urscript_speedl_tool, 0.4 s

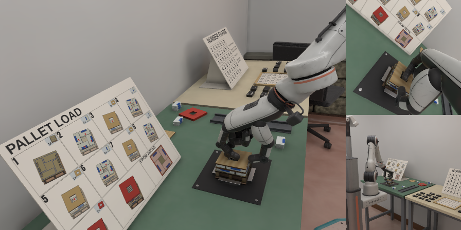R 157 432 599, 3 100 7, -89 -1 46, 10, tips 24 43 155, 26 85 157, 9 64 89, -14 60 79, -31 60 72. Base. Camera 483, -4 42 91, 100 9 0

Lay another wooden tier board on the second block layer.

speedl(in_tool([-0.003, 0.000, -0.022, 0.00, 0.00, 0.00]), a=5)
rq_move(226)
set_thumb([-0.004, -0.017, 0.003])
set_index([-0.004, 0.020, 0.002])
set_middle([0.000, -0.001, 0.006])
set_ring([0.000, -0.003, 0.004])
set_little([-0.001, -0.001, 0.003])
set_base([0.000, 0.000, 0.000])
